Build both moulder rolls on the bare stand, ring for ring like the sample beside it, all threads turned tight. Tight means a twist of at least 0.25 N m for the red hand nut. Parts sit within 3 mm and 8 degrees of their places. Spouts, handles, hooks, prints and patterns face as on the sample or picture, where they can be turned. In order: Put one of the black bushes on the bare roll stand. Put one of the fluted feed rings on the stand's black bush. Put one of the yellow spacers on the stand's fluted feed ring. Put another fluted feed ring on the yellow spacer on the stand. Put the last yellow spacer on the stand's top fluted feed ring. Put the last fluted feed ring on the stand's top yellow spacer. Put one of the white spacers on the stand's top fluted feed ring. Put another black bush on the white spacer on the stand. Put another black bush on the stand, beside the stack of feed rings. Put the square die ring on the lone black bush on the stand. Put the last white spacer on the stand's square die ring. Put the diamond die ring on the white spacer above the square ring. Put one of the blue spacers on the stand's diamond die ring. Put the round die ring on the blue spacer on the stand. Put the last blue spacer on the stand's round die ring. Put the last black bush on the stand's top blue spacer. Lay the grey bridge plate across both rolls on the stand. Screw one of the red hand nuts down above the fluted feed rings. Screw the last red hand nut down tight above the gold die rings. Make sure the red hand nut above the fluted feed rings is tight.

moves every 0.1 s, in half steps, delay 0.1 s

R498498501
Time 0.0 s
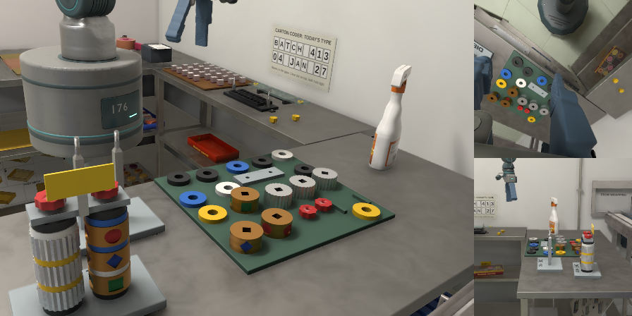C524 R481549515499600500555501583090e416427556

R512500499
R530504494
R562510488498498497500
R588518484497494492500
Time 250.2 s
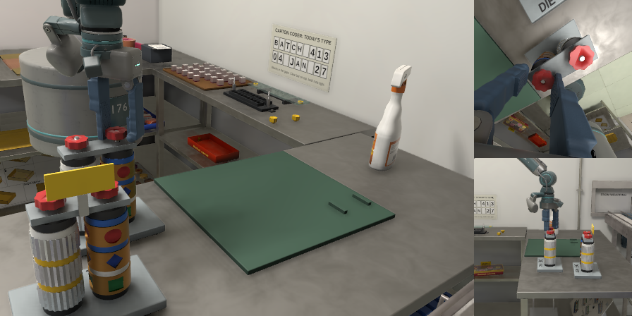C524 R447576425499600500403499525033e422455498

hold
hold
R501496504499518498500
R502496508499548498500
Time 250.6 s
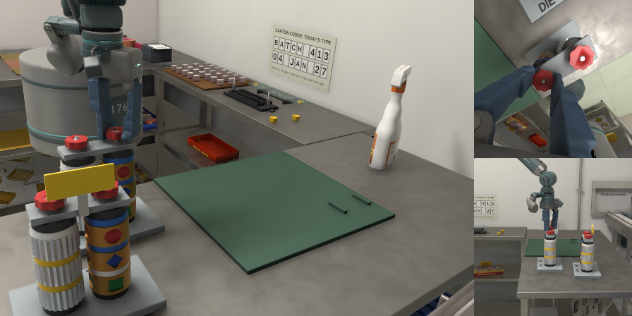C524 R447576425499600500404499528032e422455499

R505496511498582501500
R510496513497608499500
R513496513499624498500
R515496510499630499500
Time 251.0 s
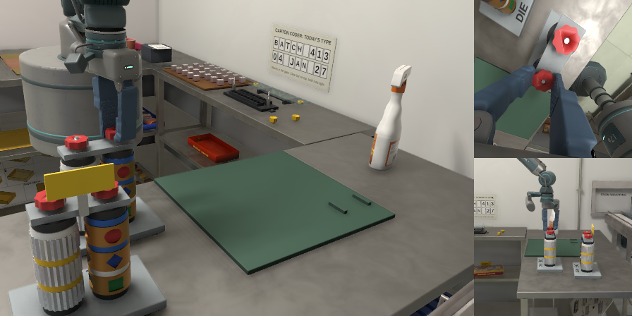C524 R449576428499600500443499582032e423455500

R517496507498630499500
R518496503498628499500
R516496498498628500500
R516496495498628500500
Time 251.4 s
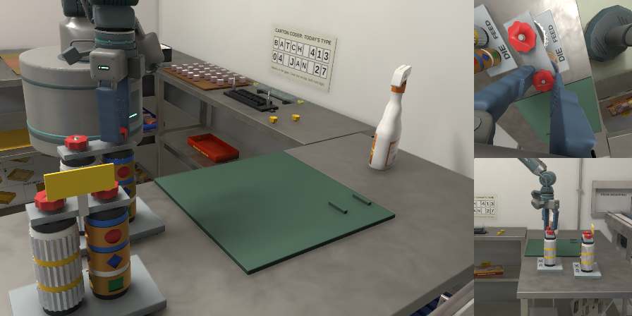C524 R452576428499600500529500596032e424455500

R514496492498628501500
R512496489498628501500
R508496485499628501500
R504496483500630500500
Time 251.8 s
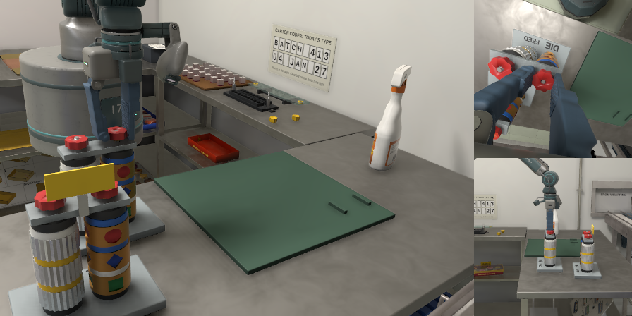C524 R455576426500600500593500538032e426457499

R500496485500630500500
R496496485500628502500
R491496487500628502500
R488496487500628500500
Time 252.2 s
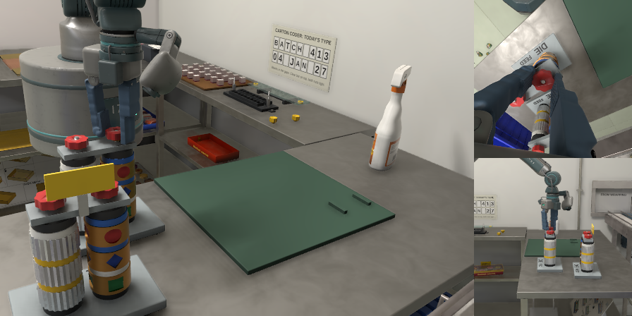C524 R454576422500600500587500451032e425459497

R485496490500628500500
R483496494501628501500
R482496497502628501500
R482496501500628500500
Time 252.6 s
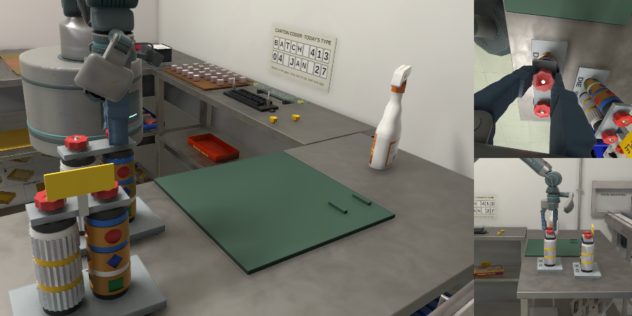C524 R451576420499600500517500401032e424459496

R481496505500628500500
R482496509500628500500
R485496513500620500500
R489496513502604499500
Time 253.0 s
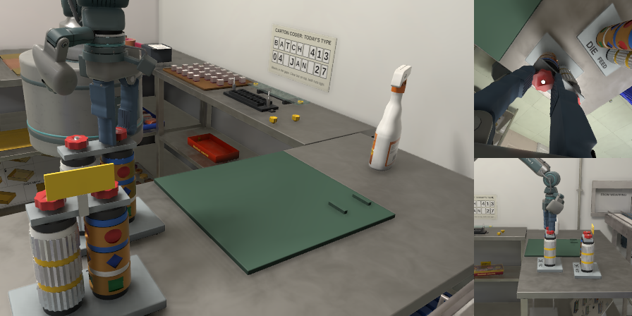C524 R448576421499600500435499424032e423458496

R493496511502572499500
R496496507500536500500
hold
hold
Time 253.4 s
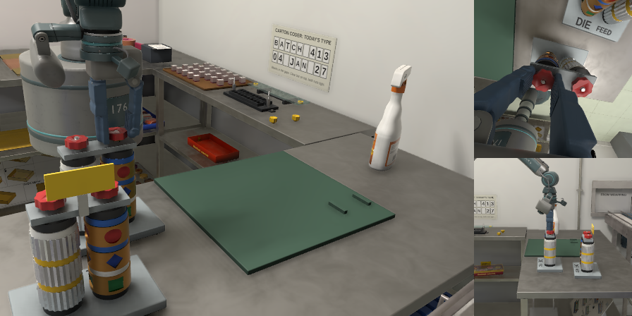C524 R447576422499600500414499449032e422457497

hold
hold
hold
R501494503
hold
hold
R501494503501500498512
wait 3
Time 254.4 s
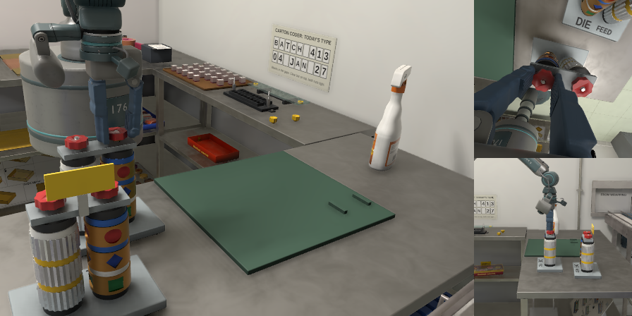C524 R447576422499600500414499449044e422457497

R499494502500492500500
R497494498500476500500
R500494493500446500500
R507498490500412500500
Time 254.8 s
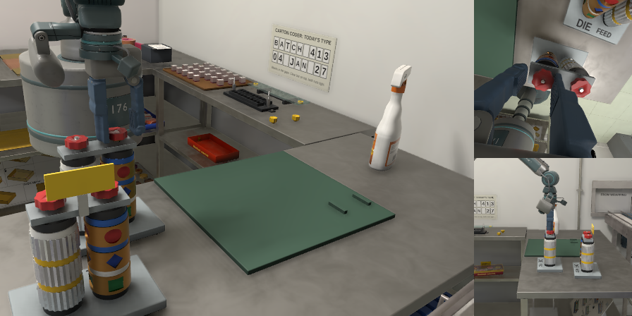C524 R447575421499600500424500435044e422458496

R515498489500386500500
R519498495500376500500
R521496501500374500500
R522496505499374498500
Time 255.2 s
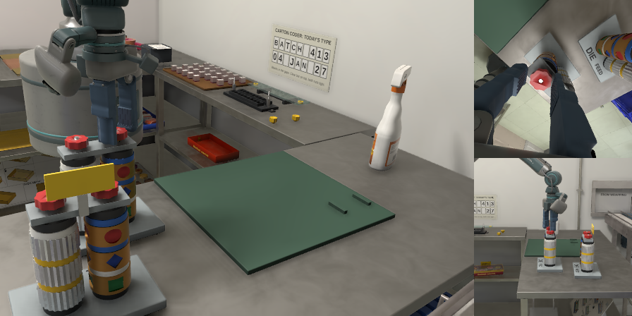C524 R451575419499600501496501400044e424460495

R520496507500376498500
R518498512498376500500
R515498515498376499500
R515496520500374500500
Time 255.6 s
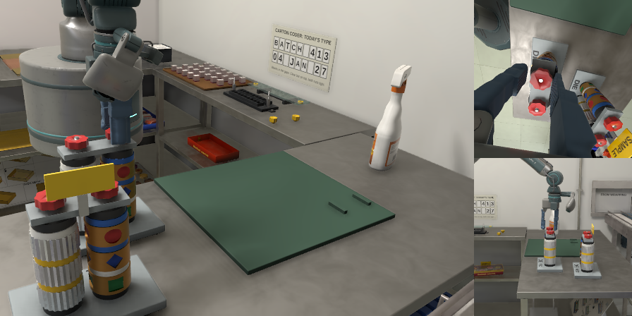C524 R455575421499600500574501432044e426459496

R509496522500374500500
R505496525500374500500
R499498525500376500500
R494498525502376500500
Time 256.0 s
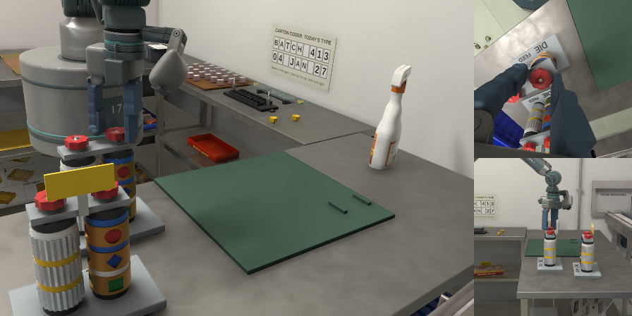C524 R456575424499600500600501502044e426457498

R491496523502376500500
R486496521500374500500
R482496517500374500500
R479498513500376500500
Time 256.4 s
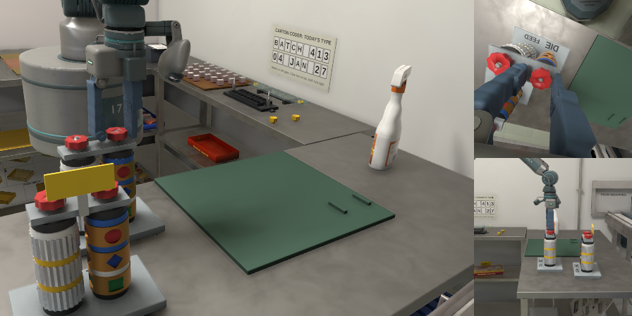C524 R454575428499600499563501578044e425455501

R479498508500376500500
R478498504500374500500
R478496501500374500500
R478496496500376500500
